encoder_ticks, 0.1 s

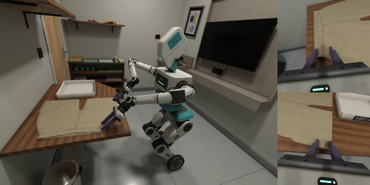R joints 109 40 -119 128 -136 75 -74, 519 -170 19, 71 -7 -70, -10 -99 0, 45. L joints 109 39 -124 94 58 -41 71, 676 211 20, 71 -7 -70, -11 -99 0, 50. Torso joints 194. Base. Camera 723 938 611, -33 -84 -42, -94 34 7
3284,2503,698,3507,497,2906,1204,45,3289,2492,634,3117,2704,1585,2850,50,194,0,0,2048

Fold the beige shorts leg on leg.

3282,2503,696,3503,500,2901,1201,45,3282,2490,635,3112,2704,1585,2857,47,193,0,0,2048
